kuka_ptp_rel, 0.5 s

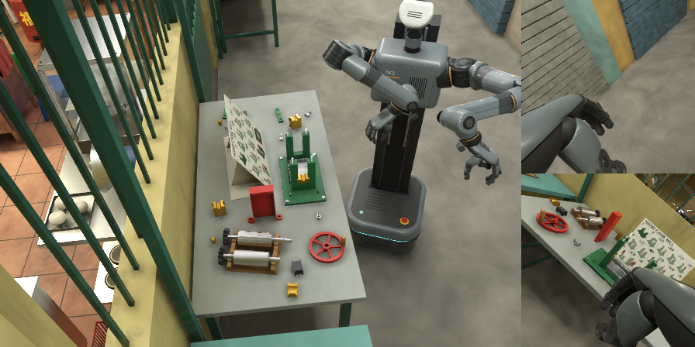R joints 123 39 -104 128 -82 90 -17, 317 -63 183, 1 0 -100, 53 -85 1, 19, tips 17 29 123, 25 64 125, 6 64 124, -14 64 121. L joints 93 70 -75 102 78 -115 141, 605 300 346, 17 -4 -98, 5 -100 6, 50, tips 17 -13 124, 27 -80 124, 6 -80 124, -13 -40 66. Torso joints 640. Base. Camera 1797 53 1547, -62 -29 -73, -33 94 -9

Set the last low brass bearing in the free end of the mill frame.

R: PTP_REL {A1 0.06, A2 0.05, A3 0.05, A4 0.01, A5 0.05, A6 0.07, A7 -0.04}
R: GRIP(19.0)
L: PTP_REL {A1 -0.01, A2 0.18, A3 0.05, A4 0.20, A5 0.05, A6 0.00, A7 0.04}
L: GRIP(50.6)
SET_base({forward 120.5, left 0.0, turn_left -0.02})
